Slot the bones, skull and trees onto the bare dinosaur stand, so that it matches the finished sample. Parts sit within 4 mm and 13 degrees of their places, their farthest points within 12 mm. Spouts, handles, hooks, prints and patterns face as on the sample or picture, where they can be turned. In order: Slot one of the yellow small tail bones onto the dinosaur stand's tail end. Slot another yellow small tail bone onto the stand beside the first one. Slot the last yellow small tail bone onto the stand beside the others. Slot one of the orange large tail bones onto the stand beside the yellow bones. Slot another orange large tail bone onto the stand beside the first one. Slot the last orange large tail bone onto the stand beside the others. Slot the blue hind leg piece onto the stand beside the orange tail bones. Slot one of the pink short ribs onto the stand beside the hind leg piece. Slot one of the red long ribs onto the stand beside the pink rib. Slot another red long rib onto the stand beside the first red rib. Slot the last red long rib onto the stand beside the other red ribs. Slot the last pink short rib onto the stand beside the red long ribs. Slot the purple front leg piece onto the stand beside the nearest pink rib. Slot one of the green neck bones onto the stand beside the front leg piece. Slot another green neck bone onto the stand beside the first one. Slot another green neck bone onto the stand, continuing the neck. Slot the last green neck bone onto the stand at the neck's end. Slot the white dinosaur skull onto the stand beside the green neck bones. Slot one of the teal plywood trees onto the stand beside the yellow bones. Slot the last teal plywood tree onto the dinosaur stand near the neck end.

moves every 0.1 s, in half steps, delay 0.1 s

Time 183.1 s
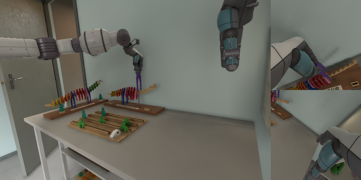C511 R561502343500600500551499586119t521486652i530630654m506630655e482392247 L507513504502600503448504414002t522459653i524429655m509445579e378471462

hold
L503508501496500500500
L504518500493502500500
L503536501
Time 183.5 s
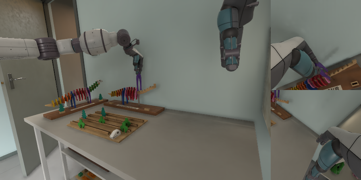C511 R561502342500600501551499586119t521486652i530630654m506630655e482392247 L508514504502600503448503414002t522459653i524429655m509445579e378472462

L500552500
L500560500e497526502
L500560500e501524502
L500546500e498520501
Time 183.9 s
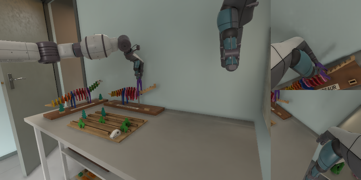C511 R561502343500600501551499586119t521486652i530630654m506630655e482392247 L508524503502600500448501415002t522459653i524429655m509445579e378477462

L499532498
L499516498
hold
hold
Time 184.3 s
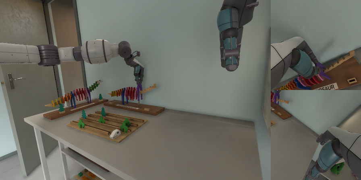C511 R561502343500600501551499586119t521486652i530630654m506630655e482392247 L508531503502600500448502415002t522459653i524429655m509445579e378481462

L500498500498500501500
hold
L501502502t502488496i502511496m500499500
L501504502t502487496i502512496
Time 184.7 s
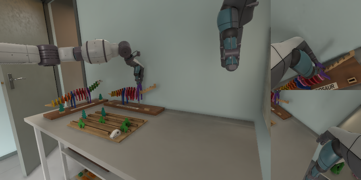C511 R561502343500600501551499586119t521486652i530630654m506630655e482392247 L508531503502600500448501415002t522459653i524429655m509445579e378481462

L500514500t502486496i502513496
L500526500
L500536500
L500538500
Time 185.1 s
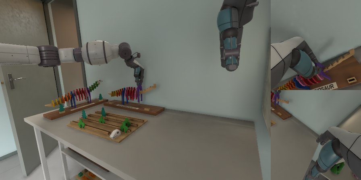C511 R561502343500600501551499586119t521486652i530630654m506630655e482392247 L508534503502600500448501415002t522458653i524429655m509444579e378482462

L498536501
L498532501
L500530500e497508499
L500526500
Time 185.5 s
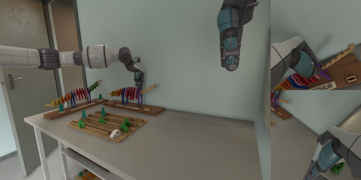C511 R561501342501600501551499586119t521486652i530630654m506630655e482392247 L508541503502600500448501415002t522458653i524429655m509444579e378486462

L500520500
hold
hold
hold
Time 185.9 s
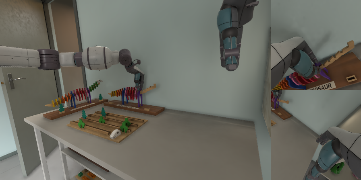C511 R561501342501600501551499586119t521486652i530630654m506630655e482392247 L508543503502600500448501415002t522458653i524429655m509444579e378487462

L501510502t502490497i502511496
L501508502t501497499i501504499
Lt500501500i500499500
L500506500
L500504500i500499500
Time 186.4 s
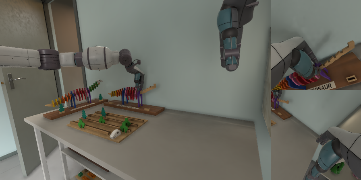C511 R561502342500600501551499586119t521486652i530630654m506630655e482392247 L508543503502600500448501415004t521460653i524428655m509444579e378487462

L500500500t500501500i500499500
L500484500t500503500i499496500
L496466498500502500500t500507500i498490500m500501503
L483452485500508500500t500508500i498490499m500501504
L464454469500516500500t500505500i499494499m500501509
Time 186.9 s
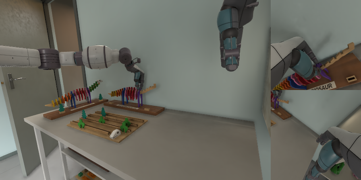C511 R561502343500600501551499586119t521486652i530630654m506630655e482392247 L508540503502600500447501415009t521463653i523423655m509444579e377485462

L439472453500526500500t500501500i500498500m500501505e417488534
L423494438498534501500t500498500m500500503e399498535
L416508430498538501500m500500503e394508531
L416514430497538502500i500501500m499499504e395514524
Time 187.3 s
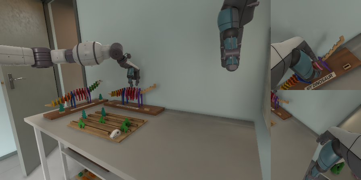C511 R561502343500600501551499586119t521486652i530630654m506630655e482392247 L496533494502600501433502426016t521467653i523417655m509446587e361483469

L416516430497538502500m500500503e400514518
L417516429497538502500m500500503e402512513
L417518429497538502500e406512508
L417518429497538502500m500500502e408512504
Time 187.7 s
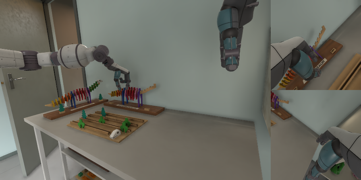C511 R561502343500600501551499586119t521486652i530630654m506630655e482392247 L478536479501600501415501447014t521466653i523417655m509445590e339486473

L417522429497538502500m500500502e413512501
L417522429498538501500e415512497
L418524431498536501500e416512494
L418526431497536502500e419510492
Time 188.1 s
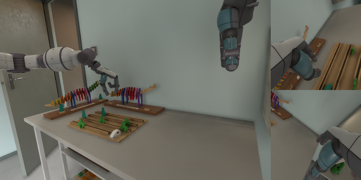C511 R561502343500600501551499586119t521486652i530630654m506630655e482392247 L461540464501600501404501472014t521466653i523418655m509446593e320488474

L418530431497538502500e424510489
L418532431497538502500e428510487
L419536433497536502500e431512485
L422542433498534501500e434516482
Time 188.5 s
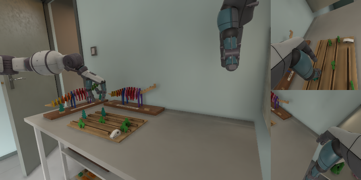C511 R561501343500600501551499586119t521486652i530630654m506630655e482392247 L443546450501600501400501499014t521466653i523418655m509446593e304490471

L431546440498532501500e444518483
L439550449498528501500e454518484
L459550465497518502500
L479540482498510501500
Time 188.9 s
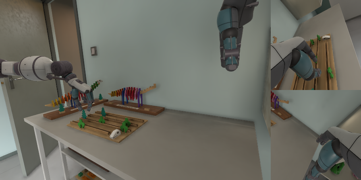C511 R561502343500600501551499586119t521486652i530630654m506630655e482392247 L428556437501600501402500522014t521466653i523418655m509446593e291494468

L491524494
L497508499
hold
hold
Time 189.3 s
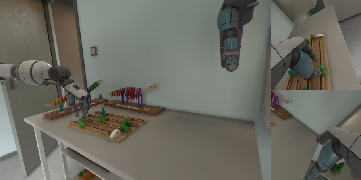C511 R561502343500600501551499586119t521486652i530630654m506630655e482392247 L425561435500600500403500526014t521466653i523418655m509446593e289496467

L498510497498500501500
L496520493498498501500i500502500
L497530495t500496500i500505500
L499532498
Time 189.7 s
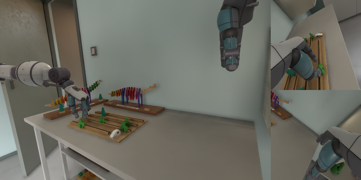C511 R561502343500600501551499586119t521486652i530630654m506630655e482392247 L424564434500600499403500525013t521466653i523418655m509446593e289497467

L500526500i501505500
L500518500t500497500i501505500
L500510500t500497500i501505500
Lt500497500i501505500
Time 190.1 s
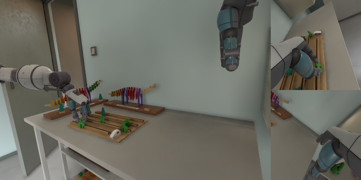C511 R561502343500600501551499586119t521486652i530630654m506630655e482392247 L424569434500600499403500525006t522462653i524425655m509446593e289500466

Lt500499500i501505500
L500502500t500501500i500504500
Lt500497499i500504498m500500499
Lt501492498i501507497m500500496
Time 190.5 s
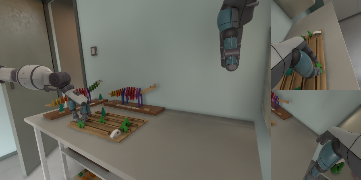C511 R561502343500600501551499586119t521486652i530630654m506630655e482392247 L425569434500600499403500525005t521463653i524428656m509446593e289500466

Lt501489498i502509497
Lm500500496
Li501509497m500500496
L500500500i501509497m500500496
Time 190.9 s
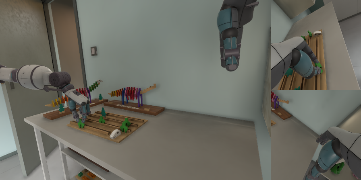C511 R561502343500600501551499586119t521486652i530630654m506630655e482392247 L425568434500600499403500525003t522460653i525429655m509445589e289500466

L500484500t501490497i501510497m500500496
L501462502e500476504
L510436508500496500500m500500496e505464508
L523420518500490500500e519462512
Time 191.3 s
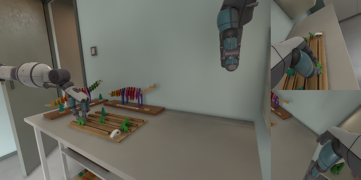C511 R561502343500600500551499586119t521486652i530630654m506630655e482392247 L425563434500600499403500525002t522460653i524429655m509445584e289498466

L548424534500480500500m500500496e534470516
L568438551500472500500e552478519
L579452561500468500500m500499497e567484519
L584462565502466499500e568484518
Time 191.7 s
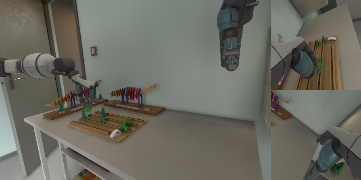C511 R561501342501600500551499586119t521486652i530630654m506630655e482392247 L436548442500600499400500509002t521460653i524429655m509445580e296492470

L586466564502464496500e573488515
L586470564501462497500e577490513
L585472567502462499500e582494510
L586474569503462498500e583490507
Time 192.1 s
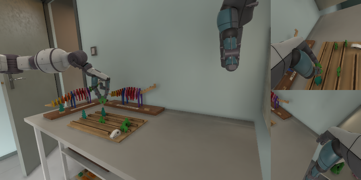C511 R561502343501600500551499586119t521486652i530630654m506630655e482392247 L454541456501600498402500482003t521460653i524429655m509444578e312489473

L587478566503464498500e588492504
L587482566503464498500e588490501
L588482567503462498500e591490497
L588482567505462497500e597490493
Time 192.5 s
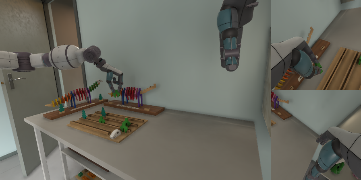C511 R561502343501600500551499586119t521486652i530630654m506630655e482391247 L473536470502600499410501456003t521460653i524429655m509444578e331487474

L588486567506462498500e597488488
L588488567504462500500e605488483
L588488567503462498500e606488477
L588490567505462497500e609490471
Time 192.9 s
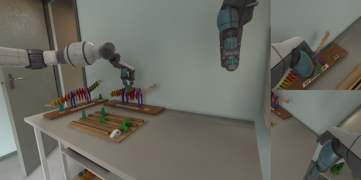C511 R561502343501600500551499586119t521486652i530630654m506630655e482391247 L492533485502600500426502433003t521460653i524429655m509444578e352484471

L584492565506464498500e610490464
L577500558504468500500e605492460
L556508543504476500500
L532518525504486500500
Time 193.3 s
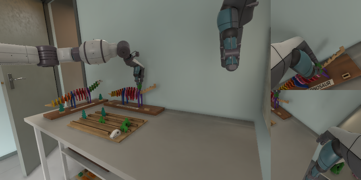C511 R561502343501600500551499586119t521486652i530630654m506630655e482391247 L509532497502600502445502417003t521460653i524429655m509444578e375482463

L513512513
L502506506503498498500
hold
hold
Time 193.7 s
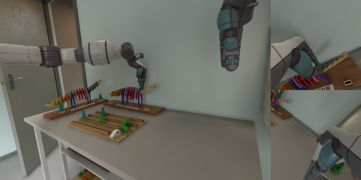C511 R561501343501600500551499586119t521486652i530630654m506630655e482392247 L512533500502600503449504414003t521460653i524429655m509444578e382482460

L503504498502500499500t500489497i502511496
L505508497503500498500t500486496i502513495
L503516498t501486496
L500524500i502514495
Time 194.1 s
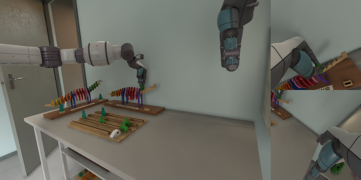C511 R561502343500600501551499586119t521486652i530630654m506630655e482392247 L513534500503600505449506414002t521460653i524430655m509444578e381483460

L500530500
L500530500
L500530500
L498526501
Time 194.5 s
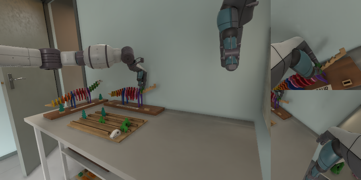C511 R561501342501600501551499586119t521486652i530630654m506630655e482392247 L513540499504600505449506414003t520460653i524430655m509444578e381486460

L500524500
L500518500e500502500
hold
L501518502
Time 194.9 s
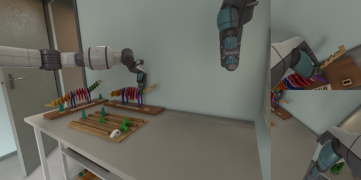C511 R560501342501600501551499586119t521486652i530630654m506630655e482392247 L513542499504600505449506414002t520460653i524430655m509444578e381487460

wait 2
L501514502t501493498i501507498
L501510502t500501500i500501500
L501508502i500499500
Lt500501500
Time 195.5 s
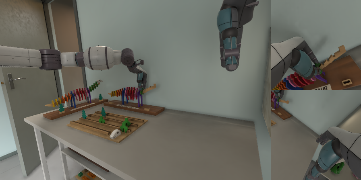C511 R561502342500600501551499586119t521486652i530630654m506630655e482392247 L513542500504600505449506414004t520461653i524429655m509444578e381487460

L500506500t500501500i500499500
L500500500t500501500i500498500
L500484500t500506500i499494500m500500501
L499466498t501509500i499488499m500500502
L488452489500508500500t501506500i499491500m500501509
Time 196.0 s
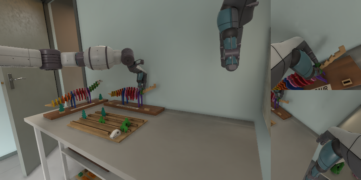C511 R561502343500600501551499586119t521486652i530630654m506630655e482392247 L513541500503600505449506414007t520463653i524426655m509444578e381487460

L475454476500518500500t501501500m500501506e462476522
L459474465498526501500t501498500m500502509e440486529
L449496454498534501500e425502531
L445510450498538501500e419512530
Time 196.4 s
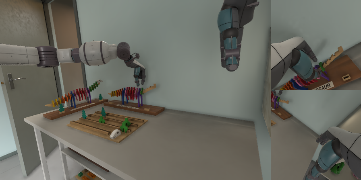C511 R561502342500600501551499586119t521486652i530630654m506630655e482392247 L508532495504600505439506421016t521468653i523417655m509446586e373482464

L446512449497538502500m500500503e421512524
L446514449497538502500e427512520
L445514447497538502500m499499502e432514517
L445516447497538502500e433514514
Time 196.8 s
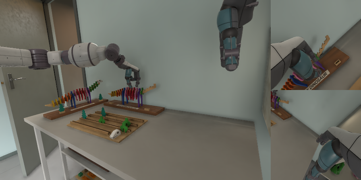C511 R561501343500600501551499586119t521486652i530630654m506630655e482392247 L496534484504600504420506441014t521467653i523417655m509447591e357485470

L446516449497540502500e434512511
L446518449495540503500e439512508
L445520447495538503500e442514506
L445520447497538502500e444514505
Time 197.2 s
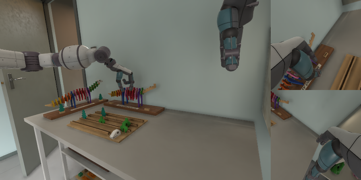C511 R561501343500600501551499586119t521486652i530630654m506630655e482392247 L485537473503600502406504466015t521467653i523417655m508446592e343487472

L446522449497538502500e447514503
L446524449497538502500e453514501
L447524446497538502500
L445530447498538504500
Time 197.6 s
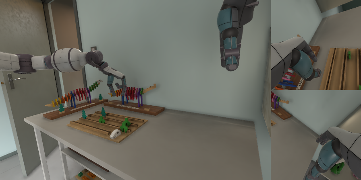C511 R561501343500600501551499586119t521486652i530630654m506630655e482392247 L473542462503600501400503493015t522467653i523417655m508446592e331490473

L448530448499538503500
L445536447497538502500
L445540447497538502500e466520495
L450548451499536503500e471520495
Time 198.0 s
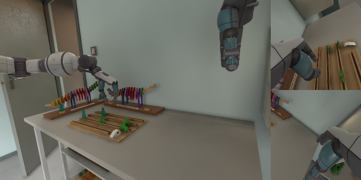C511 R561502343500600501551499586119t521486652i530630654m506630655e482392247 L461548450501600500402501520015t522467653i523417655m508446592e323495473

L455554455499534503500e480526494
L469552470498524504500e485526495
L485544484498512501500
L494524494498504501500
